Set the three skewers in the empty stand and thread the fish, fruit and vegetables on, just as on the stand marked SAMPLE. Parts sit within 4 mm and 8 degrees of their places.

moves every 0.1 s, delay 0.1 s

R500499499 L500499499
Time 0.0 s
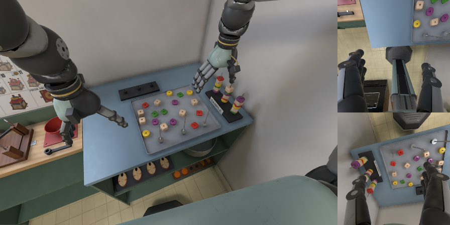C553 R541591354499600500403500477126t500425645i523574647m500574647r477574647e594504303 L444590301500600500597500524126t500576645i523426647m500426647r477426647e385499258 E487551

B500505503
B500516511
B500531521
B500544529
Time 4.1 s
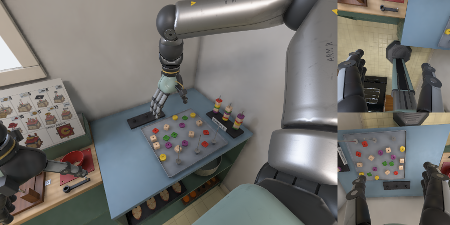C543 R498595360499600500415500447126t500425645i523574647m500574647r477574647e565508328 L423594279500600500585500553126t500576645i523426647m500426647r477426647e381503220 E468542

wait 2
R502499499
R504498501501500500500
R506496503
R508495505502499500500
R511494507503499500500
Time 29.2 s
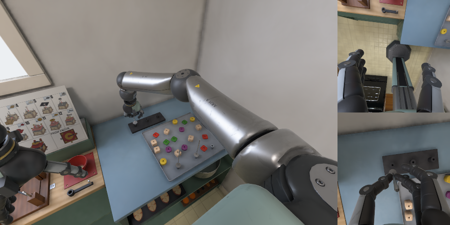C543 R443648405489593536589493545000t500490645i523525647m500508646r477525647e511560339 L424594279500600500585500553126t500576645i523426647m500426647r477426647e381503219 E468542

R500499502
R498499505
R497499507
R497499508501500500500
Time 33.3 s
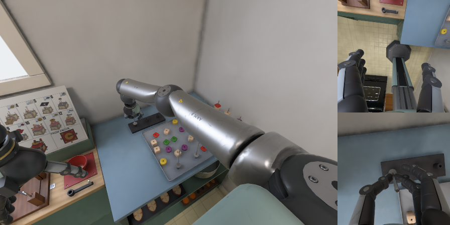C543 R440657411489592537589493545000t500490645i523525647m500508646r477525647e499569332 L424594279500600500585500553126t500576645i523426647m500426647r477426647e381503220 E468542

Rt500492500m500504500
Rt500494498
Rt500494498m500504499
Rt500493499m500504499
Rt500489501m500505499
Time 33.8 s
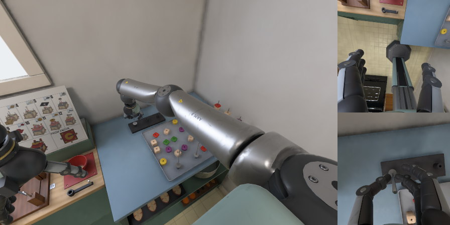C543 R441657411489592537589493545008t500485643i523525647m500511646r477525647e499569332 L424594279500600500585500553126t500576645i523426647m500426647r477426647e381503220 E468542

Rm500506501
R502499498m500507501
Rt500497501m500508501
Rm500507501
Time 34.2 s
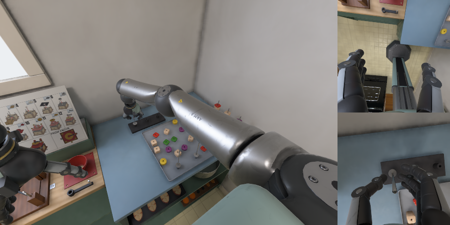C543 R440657411489592537589493545024t500475644i523525647m500517646r477525647e499569332 L424594279500600500585500553126t500576645i523426647m500426647r477426647e381503220 E468542

hold
hold
R505497492
R509494486500500499500m500501500
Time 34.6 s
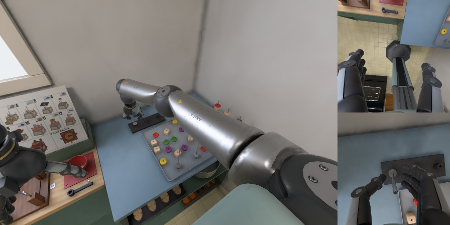C543 R441657411489592537589493545032t500474645i523525647m500524647r477525647e501568334 L424594279500600500585500553126t500576645i523426647m500426647r477426647e381503220 E468542

R517490480
R524488474e547488521
R534486472499501500500
R540485472
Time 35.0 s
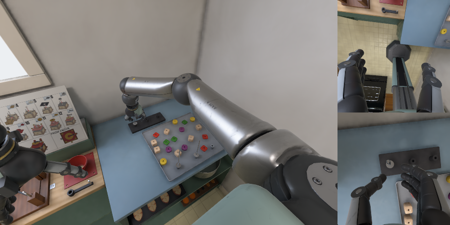C544 R449653401490592537589492544033t500474645i523525647m500524647r477525647e522562343 L424594279501600500585499553126t500576645i523426647m500426647r477426647e381503219 E468542

R543486473498502500500
R543487473497502499500
R542487473497502499500
R542487473498503499500
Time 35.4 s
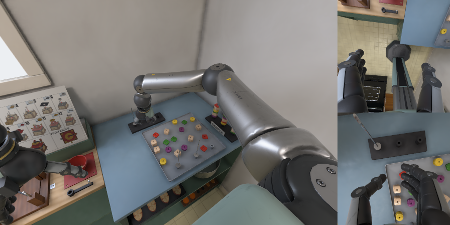C543 R467648389491593535590493542033t500474645i523525647m500524647r477525647e544557346 L423594279500600500585500553126t500576645i523426647m500426647r477426647e381503220 E468542

R543488473498503498500
R544488473497503498500e536490496
R543487474497503498500e534482494
R543488473497503498500e532479492
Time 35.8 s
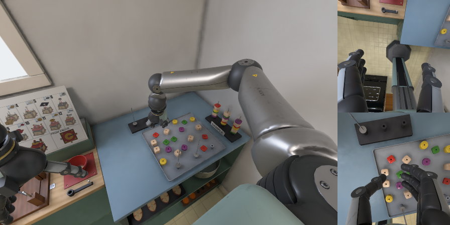C543 R486642378494594533592492538033t500474645i523525647m500524647r477525647e561552345 L423594279500600500585500553126t500576645i523426647m500426647r477426647e381503220 E468542

R543488472497503498500e532478490
R542489472496503498500e534485488
R542490473497503498500e533490487
R544492473497503498500e536493484
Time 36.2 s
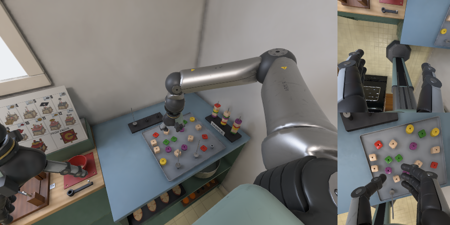C543 R505637366497595530593492535033t500474645i523525647m500524647r477525647e578545339 L423594279500600500585500553126t500576645i523426647m500426647r477426647e381503220 E468542

R544495473497503498500e537499482
R544498472497503499500e538508479
R542500473498503499500e536512478
R538502476498502498500e534511478
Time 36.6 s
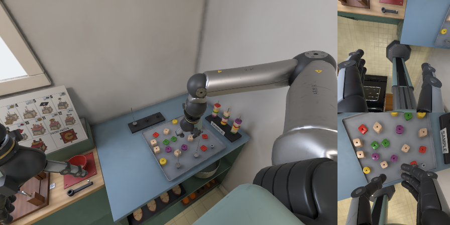C543 R524636355499596527595492531033t500474645i523525647m500524647r477525647e595547329 L423594279500600500585500553126t500576645i523426647m500426647r477426647e380503220 E468542

R531510480498502498500
R521518485
R512529491499501499500
R505536496499502499500
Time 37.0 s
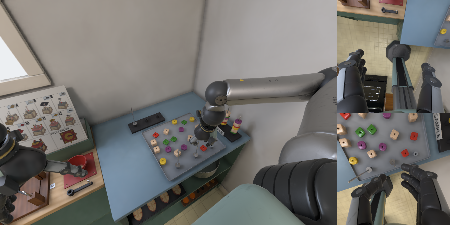C543 R536642347502597524595491529033t500474645i523525647m500524647r477525647e603553324 L423594279500600500585500553126t500576645i523426647m500426647r477426647e380503220 E468542

R501534498
R500529498499501500500
R500520498
R500513498
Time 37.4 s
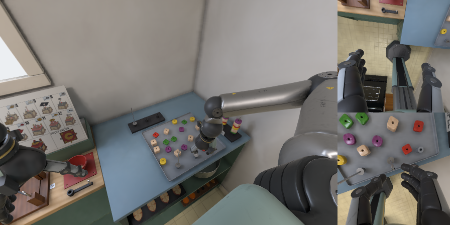C543 R537656347503597523596491527033t500474645i523525647m500524647r477525647e601555326 L423594279500600500585500553126t500576645i523426647m500426647r477426647e380503220 E468542

R500507498500500500500
R500504498
R499501499
hold
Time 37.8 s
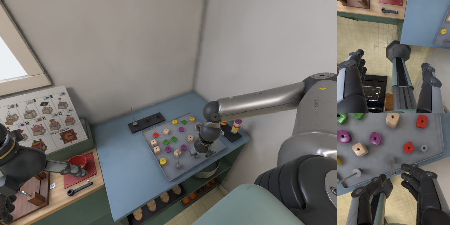C543 R537660347503597522596491527033t500474645i523525647m500524647r477525647e600557327 L423594279500600500585500553126t500576645i523426647m500426647r477426647e380503220 E468542

hold
hold
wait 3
R498499500
R497499500
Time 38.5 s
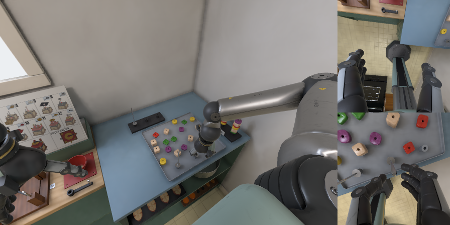C543 R537660347503597522596491527033t500474645i523525647m500524647r477525647e600557327 L423594279500600500585500553126t500576645i523426647m500426647r477426647e380503220 E468542

hold
hold
R500499499501500500500
R498500504504500501500
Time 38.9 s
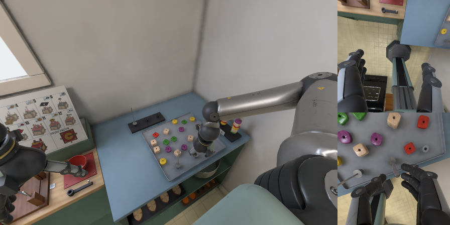C543 R536660347503597523596491527033t500474645i523525647m500524647r477525647e599557327 L423594279500600500585500553126t500576645i523426647m500426647r477426647e380503220 E468542

R496500509508500502500
R496500511510500503500e505509494
R496500511510500503500e507510495
R498500508507500502500
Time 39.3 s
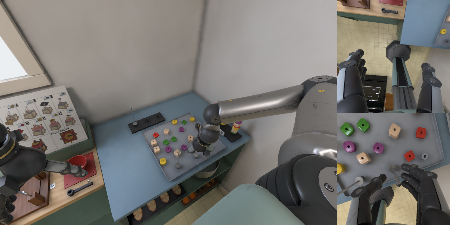C543 R534661352500594535596491525033t500474645i523525647m500524647r477525647e601560326 L423594279500600500585500553126t500576645i523426647m500426647r477426647e380503220 E468542

R498499504504500501500
R498499501
hold
hold
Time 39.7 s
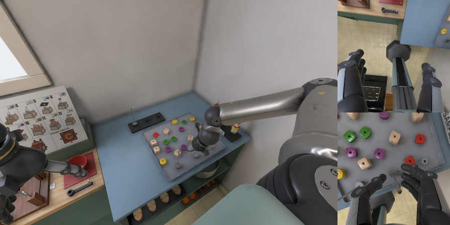C543 R534661354499592538596491525033t500474645i523525647m500524647r477525647e601560326 L423594279500600500585500553126t500576645i523426647m500426647r477426647e380503220 E468542

hold
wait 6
Rt500507501m500496501
hold
Rt500508501m500495501
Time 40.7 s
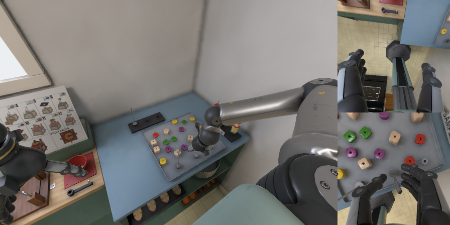C543 R534661354499592538596491525029t500476645i523525647m500523647r477525647e601560326 L423594279500600500585500553126t500576645i523426647m500426647r477426647e380503220 E468542

Rt500509500m500494500
Rt500510499m500493499
Rt500508499m500493499
Rm500493499
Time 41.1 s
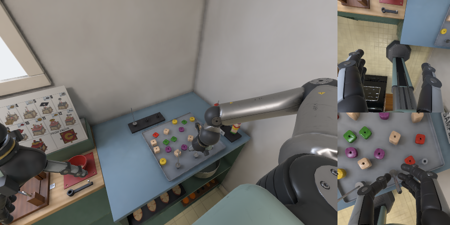C543 R534661354499592538596491525010t500488645i523525647m500515647r477525647e601560326 L423594279500600500585500553126t500576645i523426647m500426647r477426647e380503220 E468542

Rm500493499
Rm500493499
Rt500501500m500495499
Rt500502499m500492497
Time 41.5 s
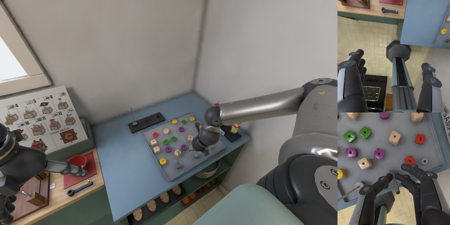C543 R534661354499592538596491525002t500489645i523525647m500509647r477525647e601560326 L423594279500600500585500553126t500576645i523426647m500426647r477426647e380503220 E468542

Rt500503499m500491496
R500498498t500504499m500490496
R500492498t500506498
R500485499t500507498m500491496
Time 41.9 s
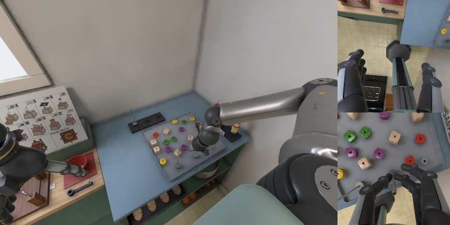C543 R534660354499592538596491525001t500489646i523525647m500507646r477525647e602560325 L423594279500600500585500553126t500576645i523426647m500426647r477426647e380503220 E468542

R498477501t500509497
R495472503
R486472510
R478477517500499500500
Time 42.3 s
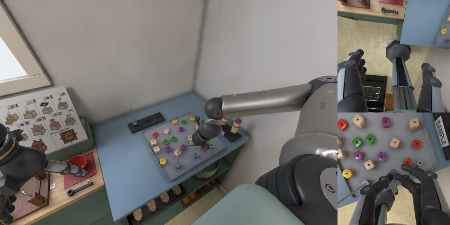C543 R531649356498592538596491525000t500490645i523525647m500508646r477525647e600557326 L423594279500600500585500553126t500576645i523426647m500426647r477426647e380503220 E468542

R470484524
R465490528500499500500
R464495529500498500500e461491524
R465499528
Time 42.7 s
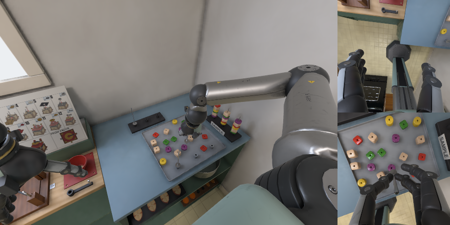C543 R519645367498592538596491527000t500491645i523525647m500508646r477525647e591554333 L423594279500600500585500553126t500576645i523426647m500426647r477426647e380503220 E468542

R465500527500498500500
R464501527500498500500
R464501528501498500500
R465501529501497501500
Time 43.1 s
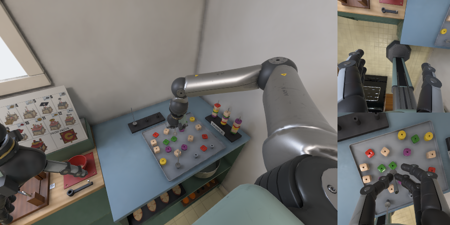C543 R501645381497593538595491530000t500491645i523525647m500508646r477525647e571552342 L423594279500600500585500553126t500576645i523426647m500426647r477426647e381503220 E468542

R464500529
R465500528500498500500e460499508
R465501528500497500500
R465501528
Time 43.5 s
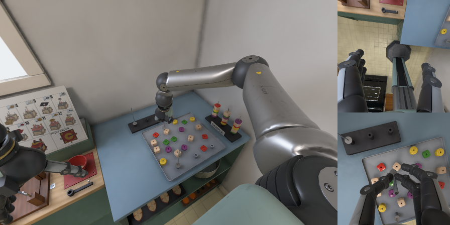C543 R485646395495593537594491534000t500491645i523525647m500508646r477525647e554553346 L423594279500600500585500553126t500576645i523426647m500426647r477426647e381503220 E468542

R464501528501498500500
R465501528501498500500
R469501526
R473500522501499501500
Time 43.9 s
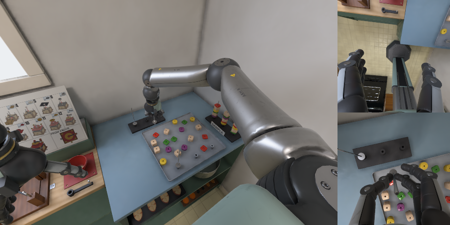C544 R470647407495593537593491536000t500491645i523525647m500508646r477525647e535555346 L423594279500600500585500553126t500576645i523426647m500426647r477426647e381503220 E468542

R479500516
R486499511500499500500
R490499508
R494499505
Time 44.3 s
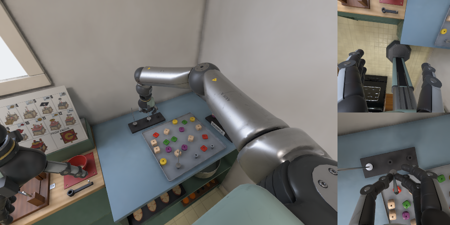C544 R463647413494593537592491537000t500491645i523525647m500508646r477525647e525557344 L424594279500600500585500553126t500576645i523426647m500426647r477426647e381503219 E468542

R496499502
R497499501
hold
hold
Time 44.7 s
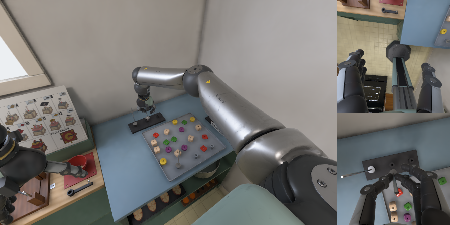C544 R461647415494593537592491537000t500491645i523525647m500508646r477525647e521558343 L424594279500600500585500553126t500576645i523426647m500426647r477426647e381503219 E468542

hold
hold
hold
R501499499
